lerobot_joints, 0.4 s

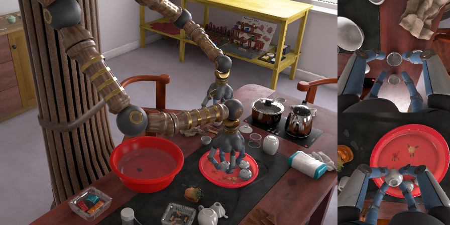R joints 22 44 -79 77 43 -88 15, 675 -20 64, -1 0 -100, 81 58 -1, 47, tips 0 -33 178, 33 0 179, 0 33 179, -33 0 179. L joints 78 60 -116 109 52 -79 74, 518 361 74, 0 0 -100, -85 -53 0, 71, tips 0 45 179, 46 0 179, 0 -45 179, -46 0 179. Torso joints 479. Base. Camera 955 -1294 1108, -34 78 -52, 91 41 2
{"right_j1.pos": 22.1, "right_j2.pos": 44.1, "right_j3.pos": -78.6, "right_j4.pos": 77.0, "right_j5.pos": 43.2, "right_j6.pos": -88.4, "right_j7.pos": 15.0, "right_grip.pos": 24, "right_thumb_x.pos": 0.0, "right_thumb_y.pos": -33.5, "right_thumb_z.pos": 178.2, "right_index_x.pos": 33.1, "right_index_y.pos": 0.1, "right_index_z.pos": 178.8, "right_middle_x.pos": 0.1, "right_middle_y.pos": 33.2, "right_middle_z.pos": 178.6, "right_ring_x.pos": -33.1, "right_ring_y.pos": -0.1, "right_ring_z.pos": 178.8, "left_j1.pos": 77.9, "left_j2.pos": 59.6, "left_j3.pos": -116.0, "left_j4.pos": 108.8, "left_j5.pos": 52.0, "left_j6.pos": -78.9, "left_j7.pos": 74.1, "left_grip.pos": 36, "left_thumb_x.pos": 0.0, "left_thumb_y.pos": 45.2, "left_thumb_z.pos": 178.6, "left_index_x.pos": 45.9, "left_index_y.pos": 0.3, "left_index_z.pos": 178.6, "left_middle_x.pos": -0.2, "left_middle_y.pos": -45.3, "left_middle_z.pos": 178.9, "left_ring_x.pos": -46.0, "left_ring_y.pos": 0.1, "left_ring_z.pos": 179.0, "t1.pos": 478.9, "forward.pos": 0.0, "left.pos": 0.0, "turn_left.pos": 0.0}

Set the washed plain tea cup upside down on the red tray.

{"right_j1.pos": 22.4, "right_j2.pos": 44.0, "right_j3.pos": -78.6, "right_j4.pos": 77.1, "right_j5.pos": 43.1, "right_j6.pos": -88.4, "right_j7.pos": 14.8, "right_grip.pos": 17, "right_thumb_x.pos": 0.0, "right_thumb_y.pos": -29.7, "right_thumb_z.pos": 177.1, "right_index_x.pos": 24.5, "right_index_y.pos": 0.2, "right_index_z.pos": 175.4, "right_middle_x.pos": 0.3, "right_middle_y.pos": 26.4, "right_middle_z.pos": 176.2, "right_ring_x.pos": -24.4, "right_ring_y.pos": 0.0, "right_ring_z.pos": 175.4, "left_j1.pos": 77.9, "left_j2.pos": 59.5, "left_j3.pos": -116.0, "left_j4.pos": 108.9, "left_j5.pos": 51.9, "left_j6.pos": -79.0, "left_j7.pos": 74.3, "left_grip.pos": 36, "left_thumb_x.pos": 0.0, "left_thumb_y.pos": 44.8, "left_thumb_z.pos": 178.6, "left_index_x.pos": 45.7, "left_index_y.pos": 0.3, "left_index_z.pos": 178.5, "left_middle_x.pos": -0.2, "left_middle_y.pos": -45.4, "left_middle_z.pos": 178.8, "left_ring_x.pos": -46.0, "left_ring_y.pos": 0.1, "left_ring_z.pos": 178.9, "t1.pos": 478.9, "forward.pos": -0.1, "left.pos": 0.0, "turn_left.pos": 0.0}
